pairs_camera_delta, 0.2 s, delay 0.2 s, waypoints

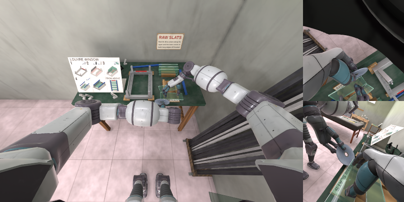R 175 -59 877, -1 74 68, -99 6 -9, 87, tips 22 4 154, 34 111 155, 8 111 154. L 84 25 802, -3 -64 76, 7 -76 -64, 1, tips 18 -47 153, 35 -66 154, 8 -70 155. Base. Head 0 54. Camera 728, 0 -58 -81

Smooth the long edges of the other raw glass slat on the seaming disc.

R: position x=+2 y=+18 z=+15 rotation rx=-0.7 ry=-0.6 rz=+0.0 grip=-4 thumb thumb_x=-1 thumb_y=+5 thumb_z=+0 index index_x=+0 index_y=+0 index_z=+0 middle middle_x=+0 middle_y=+2 middle_z=+2 | L: position x=+81 y=-2 z=+2 rotation rx=+1.0 ry=-0.6 rz=-0.1 grip=-1 thumb thumb_x=+3 thumb_y=-29 thumb_z=-13 index index_x=-3 index_y=+11 index_z=-4 middle middle_x=-1 middle_y=+18 middle_z=-8 | base forward=+0 left=+0 turn_left=+0.0
